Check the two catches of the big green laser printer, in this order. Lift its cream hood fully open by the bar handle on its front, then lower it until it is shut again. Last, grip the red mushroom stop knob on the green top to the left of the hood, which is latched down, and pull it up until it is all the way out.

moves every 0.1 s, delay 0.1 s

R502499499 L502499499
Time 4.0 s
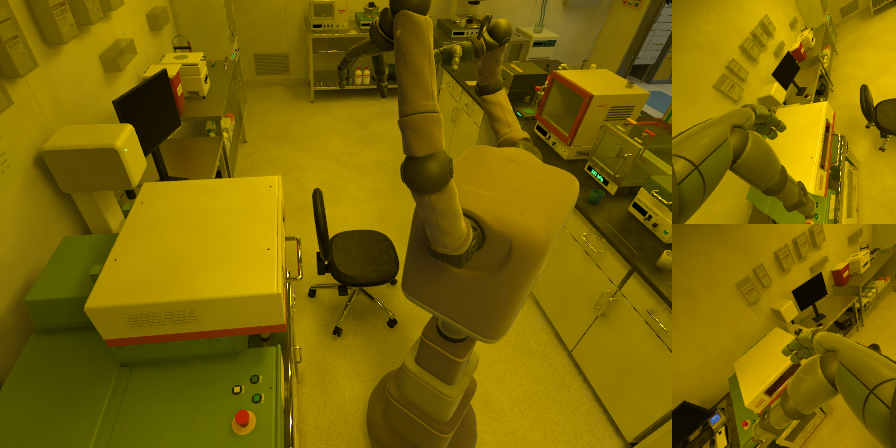C541 R575593530447542427428522566083t517489604i526592607m507592607e639627589 L516577453500600501578500438082t517511604i526408607m507408607e545595398

R502501499 L502501499
R502506499e497509500 L502506499e502506500
R501513499e495517500 L501513499e503514501
R501520499e496522500 L501520499e501520500
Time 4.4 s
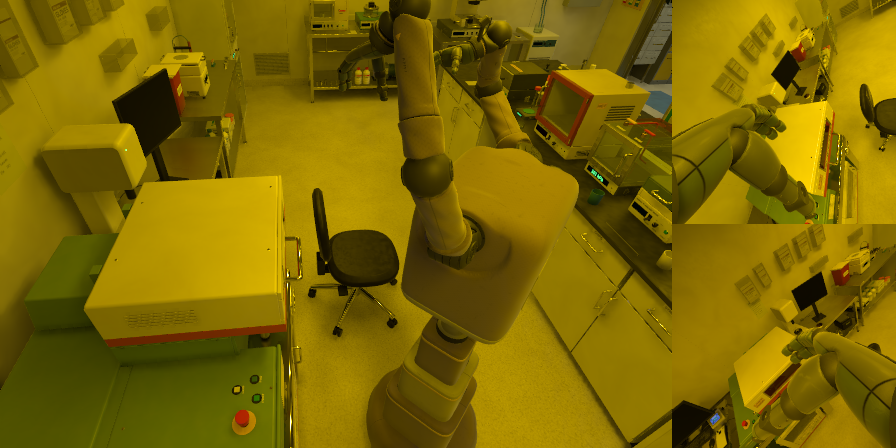C541 R575595529447542427428522565083t517489604i526592607m507592607e639629589 L516580453500600501579500438082t517511604i526408607m507408607e545596398

R501524500e498525502 L501524499e498523497
R501524499e498525502 L502524499e498523497
R502522499e498523501 L502522499e499522498
R502520499e498521500 L502520499e499521500
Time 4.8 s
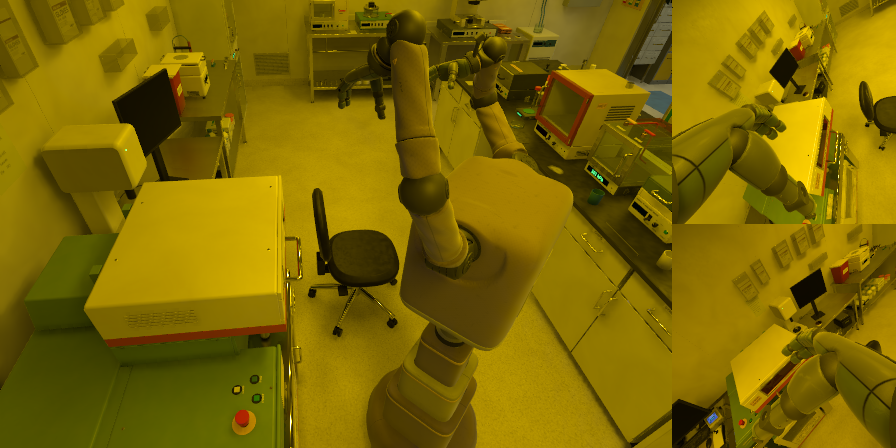C541 R575607530447542427428522566083t517489604i526592607m507592607e638642590 L516592453501600501579500438082t517511604i526408607m507408607e545608396

R502519499e498521500 L502519499e500520501
R501518499e498520500 L501518499e500520502
R501519499e498521500 L501518499e500520502
R501519499e498521500 L502519499e500520501
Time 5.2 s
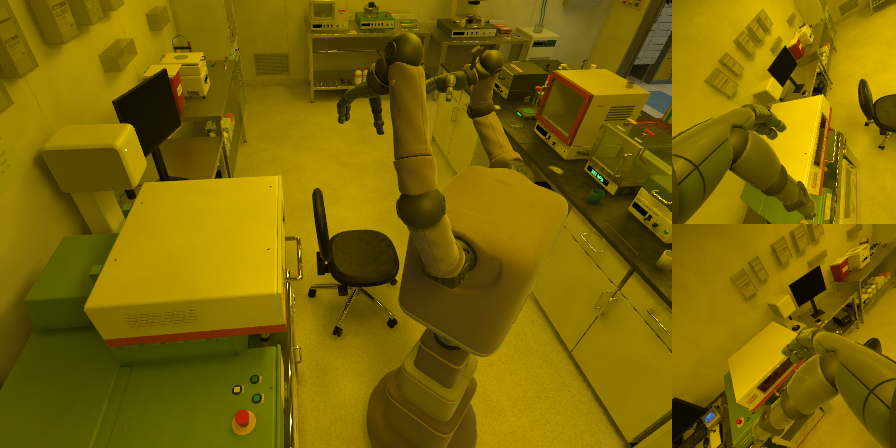C541 R575615530447542427428522566083t517489604i526592607m507592607e637649590 L516599453501600501579500438082t517511604i526408607m507408607e545615396

R502519499e497521500 L502519499e500520501
R502518499e497521500 L502519499e500520501
R502516499e497519499 L502516499e501519504
R502510499e497513498 L502509499e502514507
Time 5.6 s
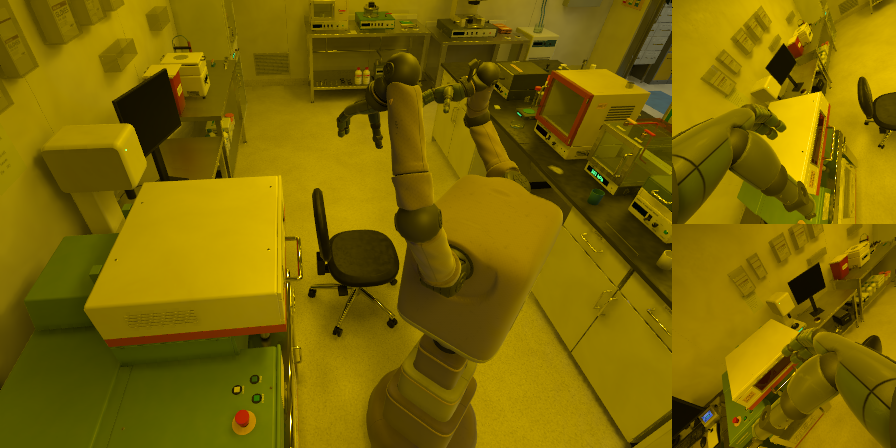C541 R575625530447542427428523566083t517489604i526592607m507592607e636660590 L516609453500600501579500438082t517511604i526408607m507408607e545626397

hold
hold
hold
hold
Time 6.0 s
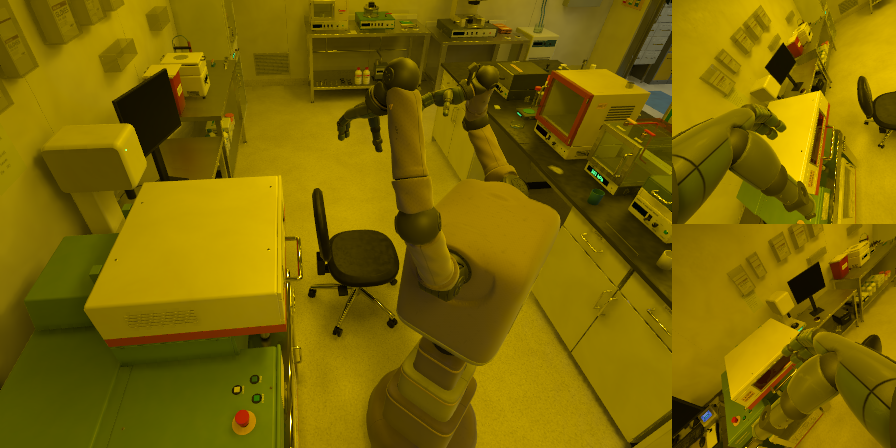C541 R575625529447542427428522566083t517489604i526592607m507592607e635661589 L516610453500600501578500438082t517511604i526408607m507408607e545627398

L501500499
L500501500t500492501i500508500m500508500
L497505500502501502500t500489501i500512500m500512500
L494511499505502504500t500488501i500512500m500512500
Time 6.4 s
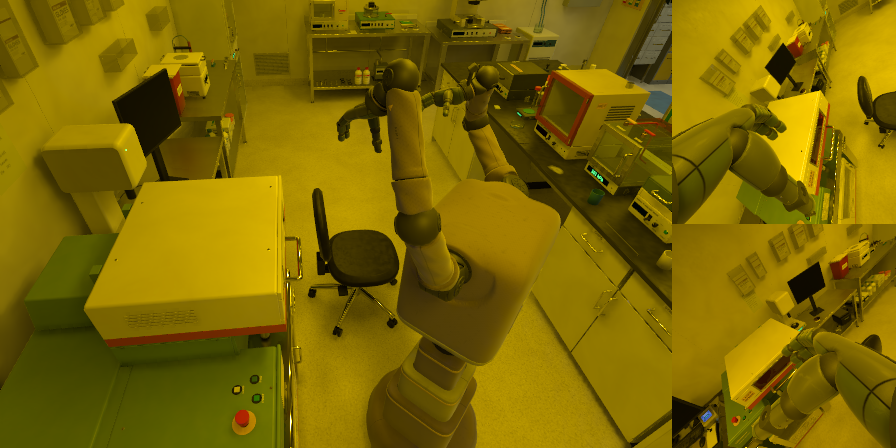C541 R575626530447542427428522566083t517489604i526592607m507592607e635661589 L516610454500600501578501438080t517507605i526412607m507412607e545627398

L490519498507504504500t500494500i500511500m500511500
L486525499509507505500t500494500i500505500m500505500
L483530500511510505500t500498500i500501500m500500499
L483533500512512505500t500488500i500506500m500503500
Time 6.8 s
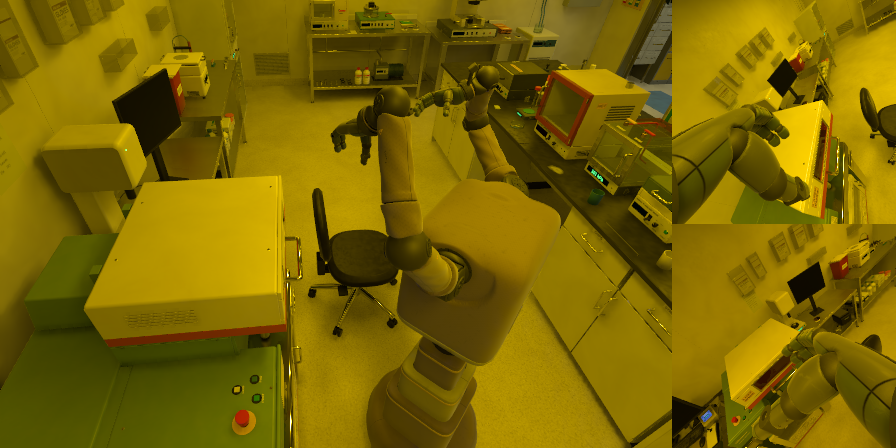C541 R575626529447542427428522566083t517489604i526592607m507592607e635661589 L509621454493599515571516431058t517497606i526423607m507423607e537639384

L483535500512513505500t500497500i500502500m500501500
L483535501512514505500t500490500i500508500m500504500
L484534501512513505500t500503500i500499500m500499500
L484534502512512506500i500499500m500499500
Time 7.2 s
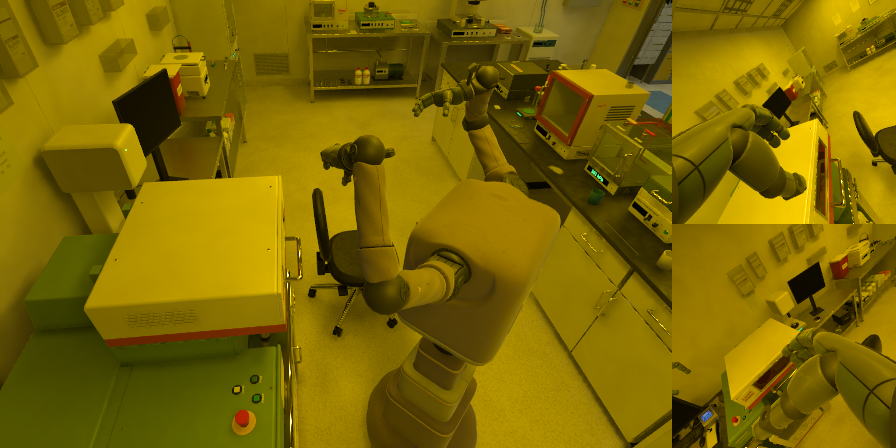C541 R575626529447542427428522566083t517489604i526592607m507592607e635661589 L501635455491594532557532424048t517490606i526427607m507427607e529653375

L483535503513512506500m500498500
L483536503513511507500
L483537504514509508500
L483538506515507508500
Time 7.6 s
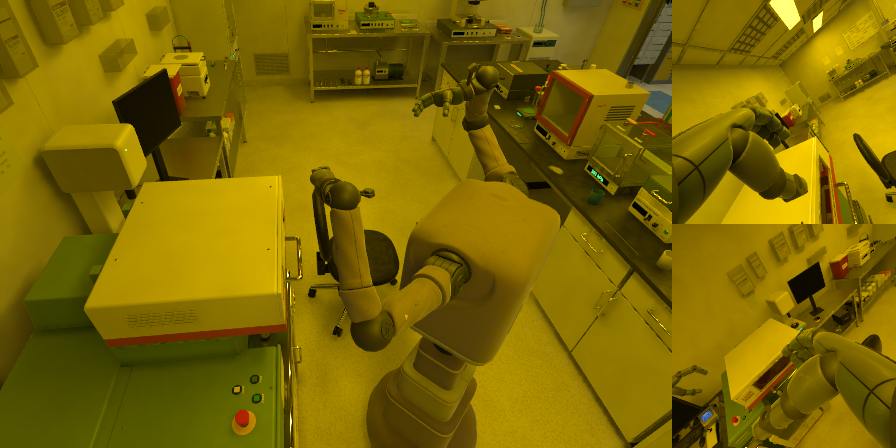C541 R575626529447542427428522566083t517489604i526592607m507592607e635661589 L493651457488585552539552424053t517494606i526425607m507425607e523675367

L483540508515506508500
L484542510516504508500
L485545512516501509500
L487548513516499508500e512540495
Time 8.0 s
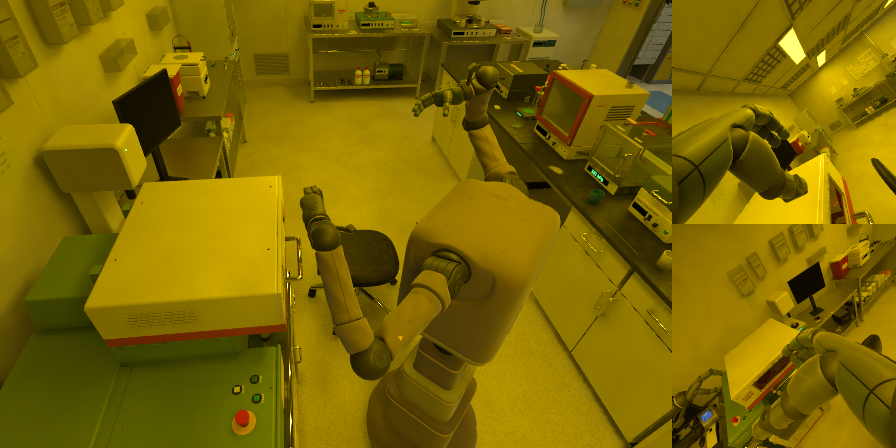C541 R575626529447542427428522566083t517489604i526592607m507592607e635661589 L485669461483569571527572436053t517494606i526425607m507425607e523697363

L490549513516497507500e515534494
L493550512516494507500
L496550512515492506500
L500549511513491506500
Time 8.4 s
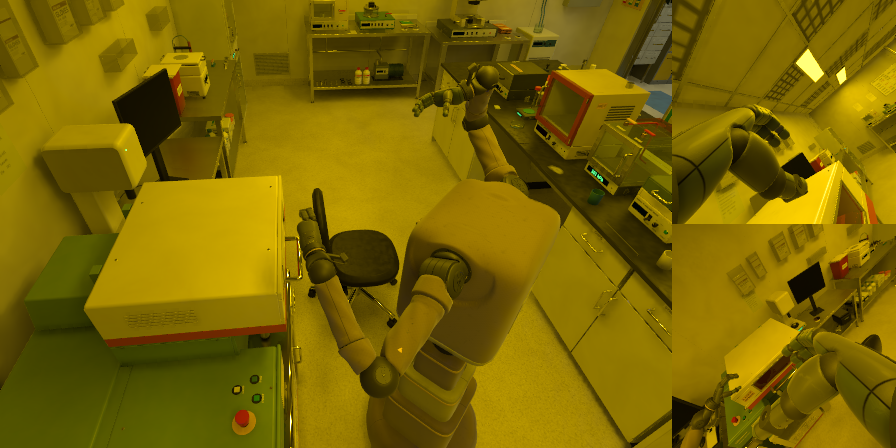C541 R575626529447542427428522566083t517489604i526592607m507592607e635661589 L480692467471548583521588457053t517494606i526425607m507425607e529714361

L504546509512489505500
L506543507510488504500e504508501
L506542505508486503500
L507541505508485504500
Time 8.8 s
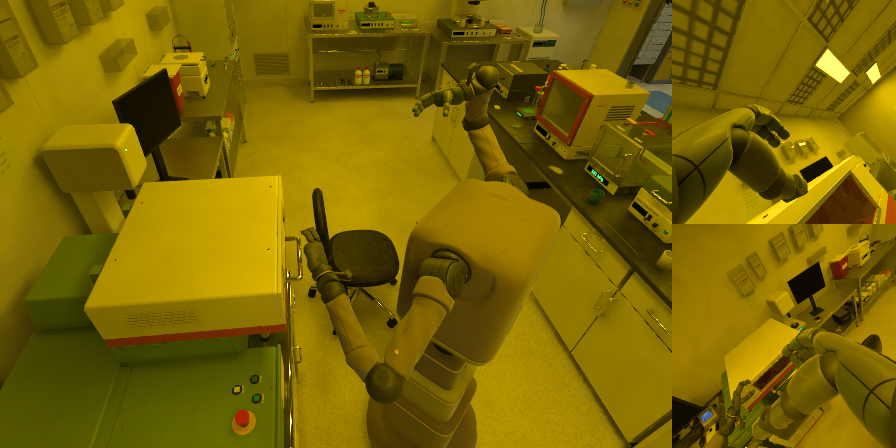C541 R575626529447542427428522566083t517489604i526592607m507592607e635661589 L481714472451530582520595477053t517494606i526425607m507425607e534723362

L509540506507484504500
L510538509505483503500
L510536512503482502500
L510534514502482502500
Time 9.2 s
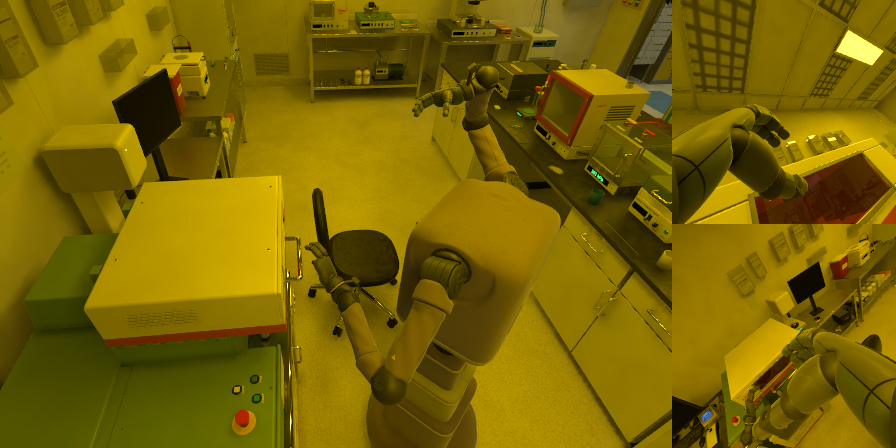C541 R575626529447542427428522566083t517489604i526592607m507592607e635661589 L483730474433522571520597489053t517494606i526425607m507425607e538738368

L510532515501482502500
L509531517500482501500
L509529519500481500500
L509528520499481500500
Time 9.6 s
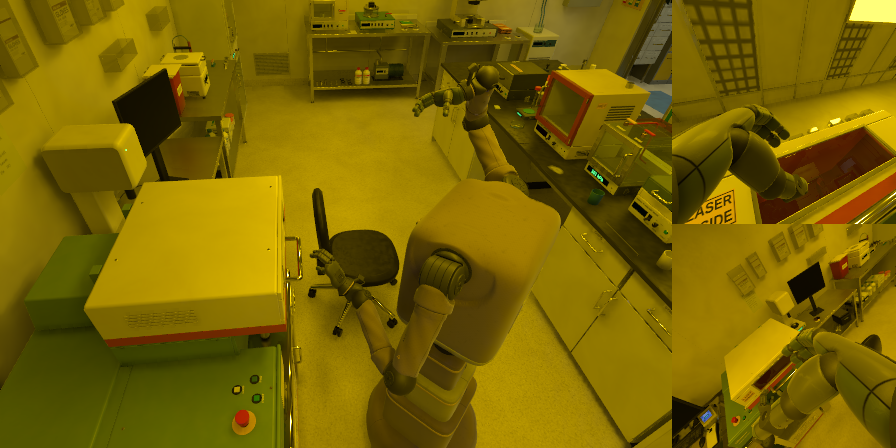C541 R575626529447542427428522566083t517489604i526592607m507592607e636661589 L487746482414519547520598496053t517494606i526425607m507425607e553763389

L508526520499483499500
L508524518499485499500
L508520514500487499500
L507516510501489500500
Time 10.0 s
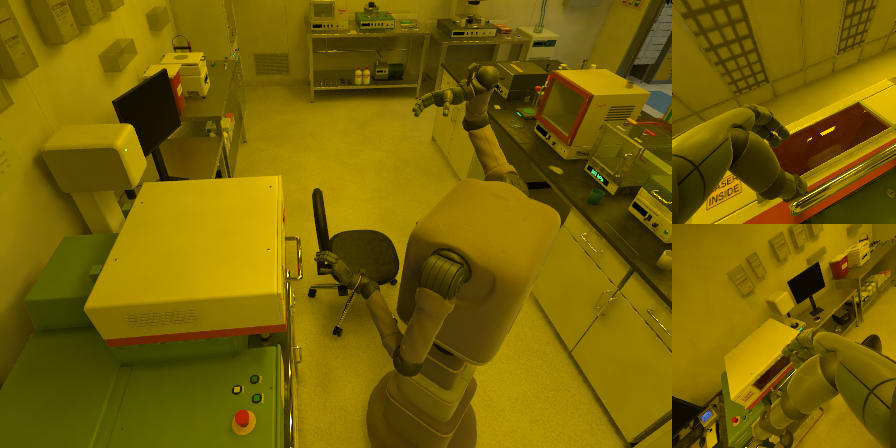C541 R575626530447542427428522566083t517489604i526592607m507592607e635661589 L491757490405521525521598500053t517494606i526425607m507425607e562771407

L505511507501492500500
L504508504500495500500
L502504502
L501500500500499500500
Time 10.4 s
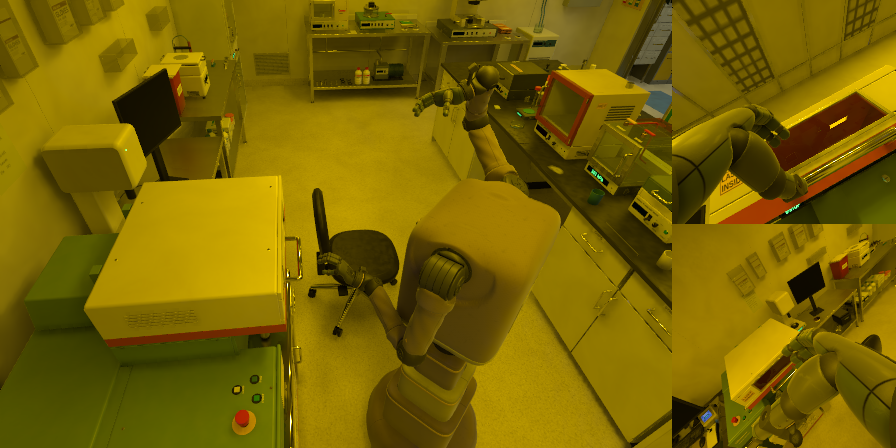C541 R575626530447542427428522566083t517489604i526592607m507592607e636661589 L492761493404520517521598502053t517494606i526425607m507425607e564772413

hold
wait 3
L501499498
L501498498
hold
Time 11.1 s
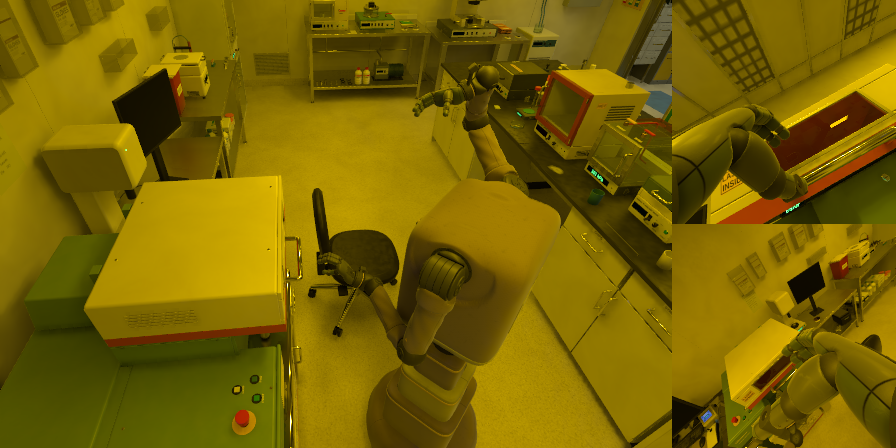C541 R575626530447542427428522566083t517489604i526592607m507592607e636661589 L492761492403520517521598502053t517494606i526425607m507425607e564772413

hold
L494501501t500498500i500502500m500502500
L486503503t500495500i500505500m500505500
L477505505
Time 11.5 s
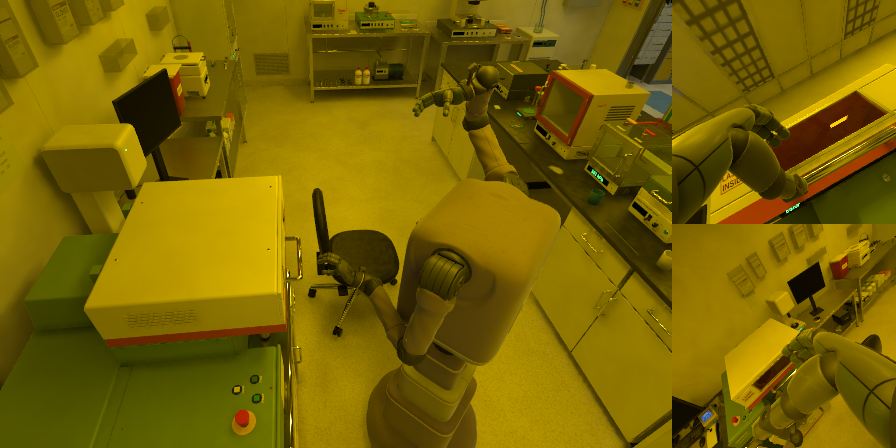C541 R575626530447542427428522566083t517489604i526592607m507592607e636661589 L491761493403520517521598502053t517494606i526425607m507425607e564772414

L471506506t500495500i500505500m500505500
L469506507t500496500i500505500m500505500
L470506506t500496500i500505500m500505500e477496514
L474505504501499500500t500496500i500505500m500505500
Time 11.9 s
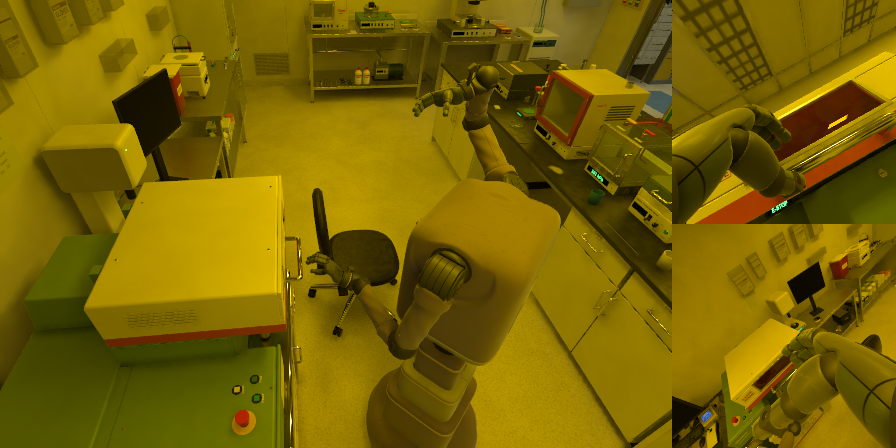C541 R575626530447542427428522566083t517489604i526592607m507592607e635661589 L479764496403520516521598502042t517489606i526431607m507431607e557771419

L479503503t500496500i500505500m500505500
L486501502500500500500t500496500i500505500m500505500
L491501501t500496500i500505500m500505500
Lt500496500i500505500m500505500
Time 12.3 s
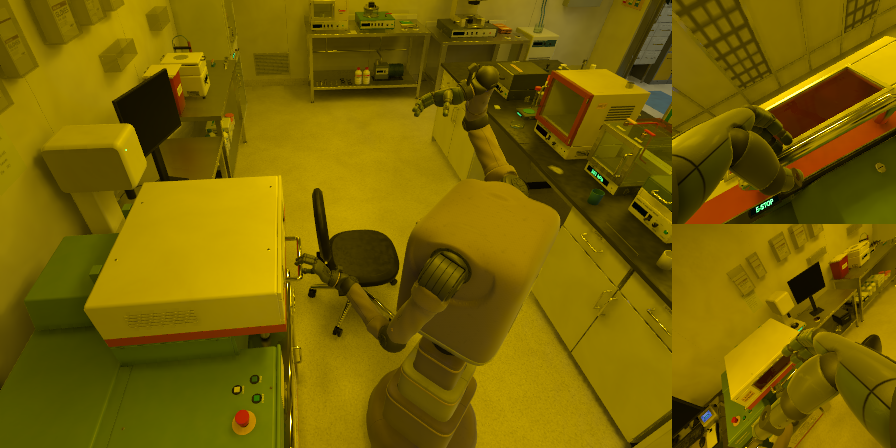C541 R575626530447542427428522566083t517489604i526592607m507592607e635661589 L469766498403520516520598503031t517484606i526437607m507437607e550770423

Lt500496500i500505500m500505500
Lt500496500i500505500m500505500
Lt500495500i500505500m500505500
Lt500495500i500505500m500505500
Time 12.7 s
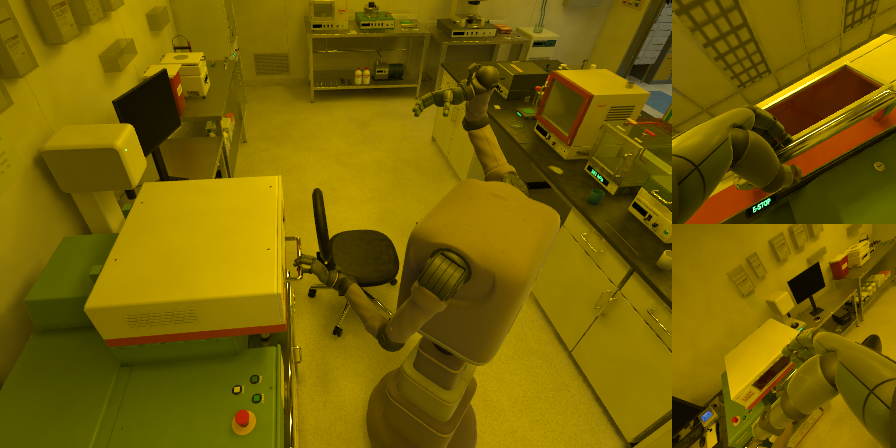C541 R575626530447542427428522566083t517489604i526592607m507592607e635661589 L468766498403520516521598503021t517480606i526443607m507443607e549770424

Lt500495500i500505500m500505500
Lt500495500i500505500m500505500
Lt499495500i500500499m500506500
Lt499495500m500506500
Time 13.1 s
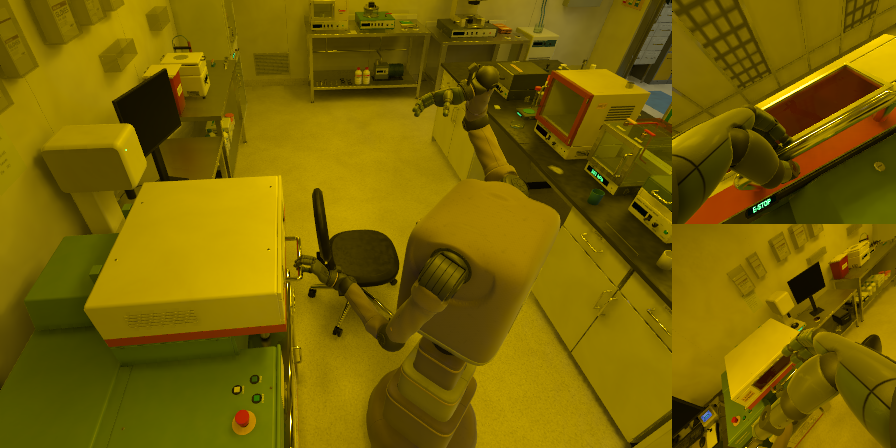C541 R575626530447542427428522566083t517489604i526592607m507592607e635661589 L468766498403520516521598503011t517475606i526448607m507448607e549770424

Lt500500499m500507499
L501499499i500499499
hold
hold
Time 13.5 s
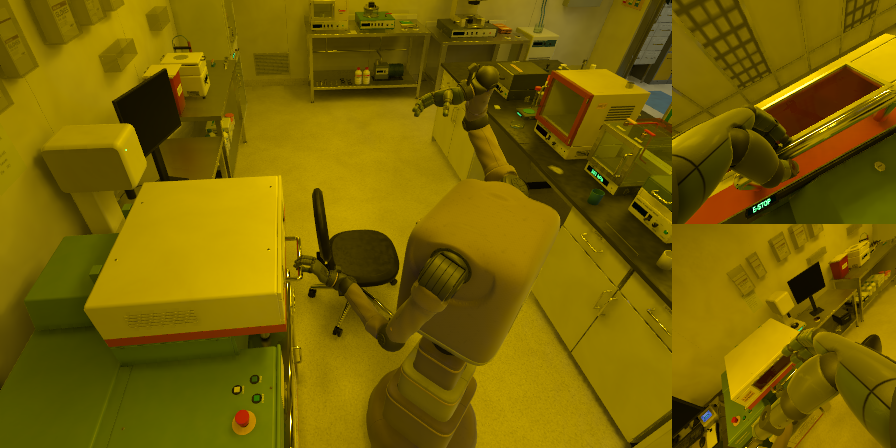C541 R575626530447542427428522566083t517489604i526592607m507592607e635661589 L468766498403520516521598503010t517474605i526449607m507449607e549770424

hold
L503492499m500504499
L506484500t501489497i500509496m500506498
L508473500t503475491i500516492m500510496
L511461500t505463483i500521487m500512494
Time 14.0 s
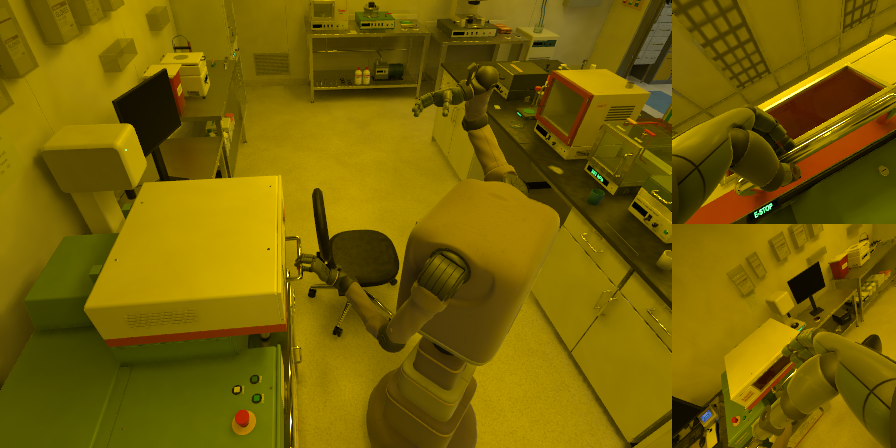C541 R575626530447542427428523566083t517489604i526592607m507592607e635661589 L469763498403521516521598502011t516478606i526452606m507452606e550770423

L512450500t505463483i500518489e502500499
L512442500i500519488
L511439500t504466484m500510495e494498504
L509439500e486495505
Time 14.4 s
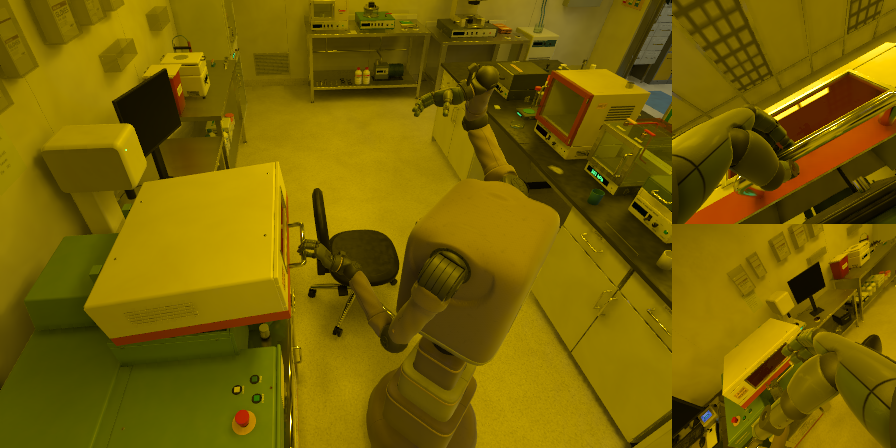C541 R575626529447542427428522566083t517489604i526592607m507592607e636661589 L472743498403521516521598503006t517475605i526453606m507453606e552770423

L507440500t504467485e485494510
L506440499e485494515
L506439500t503474488i500520487e478490515
L506438500e471485515
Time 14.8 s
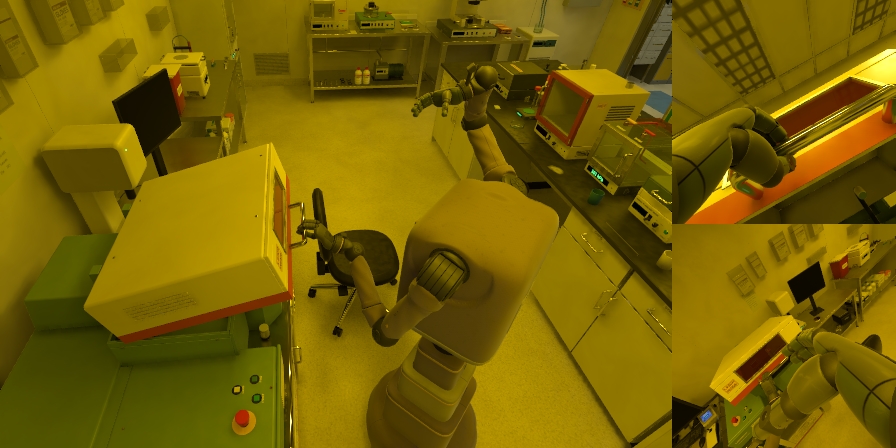C541 R574626529447542427428523566083t517489604i526592607m507592607e636661589 L472716498403521515521598503000t517467603i526455605m507455605e543767429

L504439499e471483518
L502440499
L500439499
L498438498
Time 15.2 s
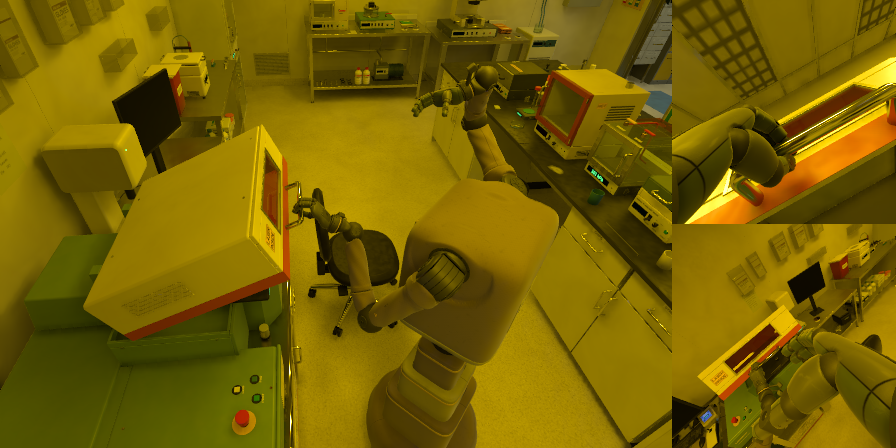C541 R574626529447542427428522566083t517489604i526592607m507592607e636661589 L469696498403521515522598503000t517467603i526455605m507455605e534761435

L496439498
L494439498500501502500t503478489m500508495
L493440497
L491440497
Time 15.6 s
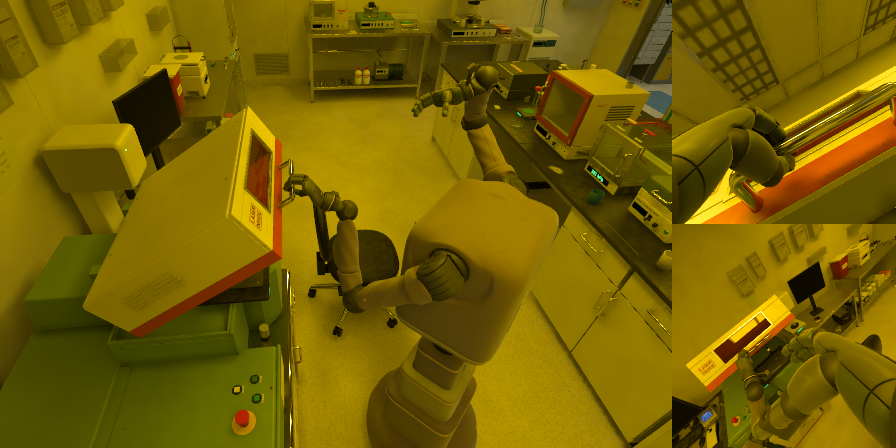C541 R574626529447542427428522566083t517489604i526592607m507592607e636661589 L463672497403521515521598503000t517466603i526456604m507456604e521748445

L489441497
L487441496
L485442496
L483443495t502480491i500517489m500508496e485456510
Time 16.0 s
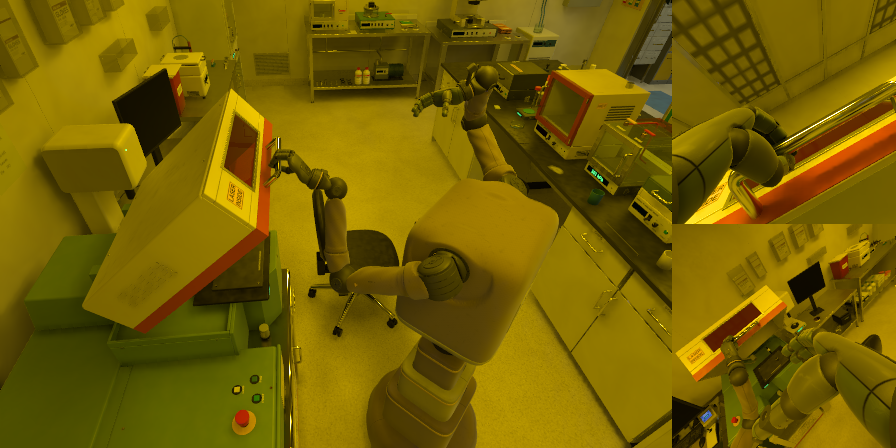C541 R574626529447542427428522566083t517489604i526592607m507592607e636661589 L453651496403521515522598503000t517465603i526457604m507457604e511730450

L481444495t502478490i500518488m500509495
L480445495i500518489m500507497
L478446494
L477448494
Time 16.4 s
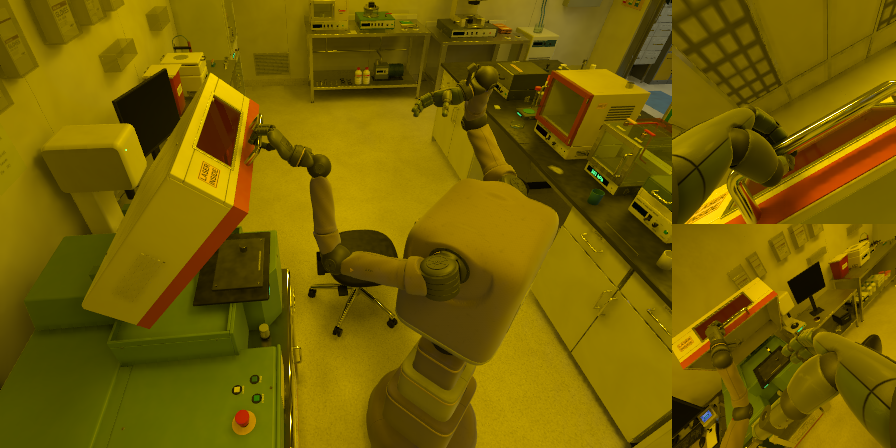C541 R575626529447542427428522566083t517489604i526592607m507592607e636661589 L439628495403521515522598503000t517465603i526458604m507458604e504706454

L479453494i500518488m500508496
L482458494
L486465494
L491470495e506470504
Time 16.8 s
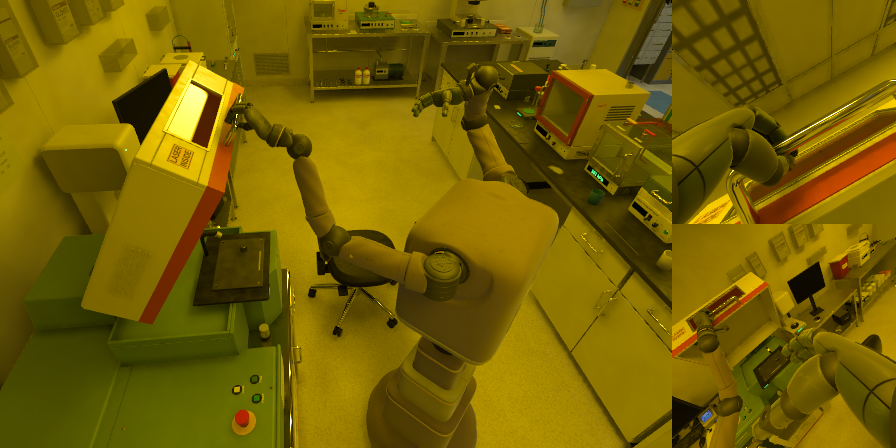C541 R574626529447542427428523566083t517489604i526592607m507592607e636661589 L428615493403521515522598503000t517465603i526458604m507458604e504692454

L496476496e506476505
L500481496e504481502
L503483496
L504485496
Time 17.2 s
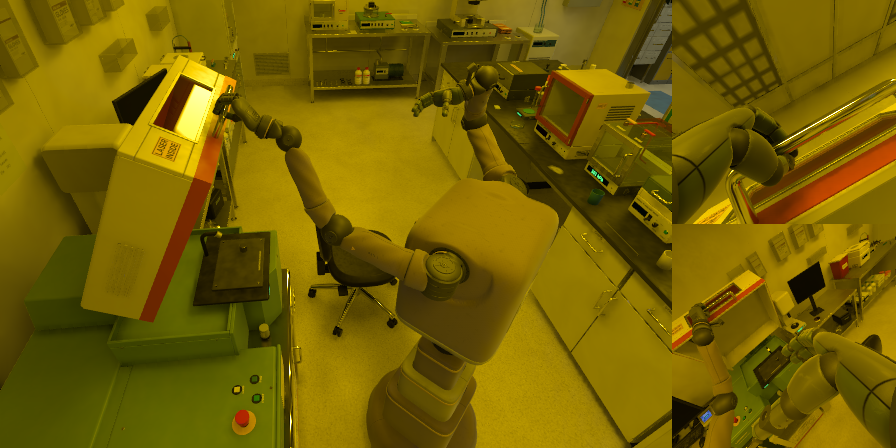C541 R575626529447542427428522566083t517489604i526592607m507592607e636660589 L422609493403521515521598502000t517465603i526459604m507459604e505682455

L506487497
L509489497
hold
hold
L515495498
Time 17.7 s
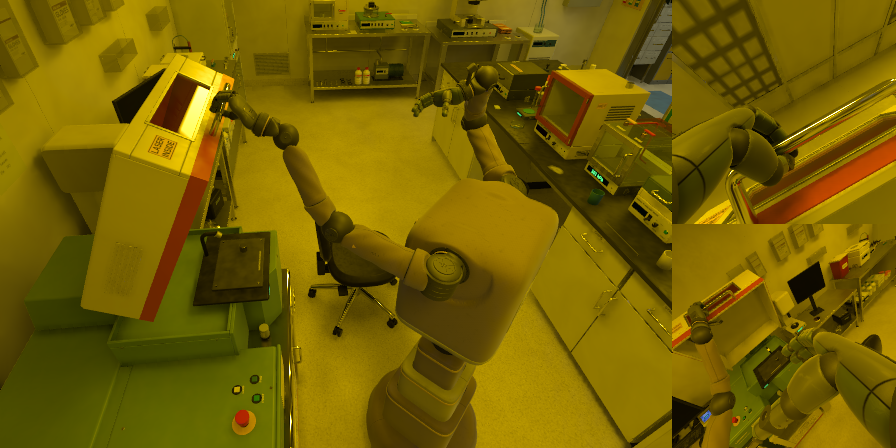C541 R574626529447542427428523566083t517489604i526592607m507592607e636661589 L421608493403521515521598502000t517465603i526459604m507459604e506679454

L522502498
L530510500t504475487i500517489
R506498499 L537517501
L542525502
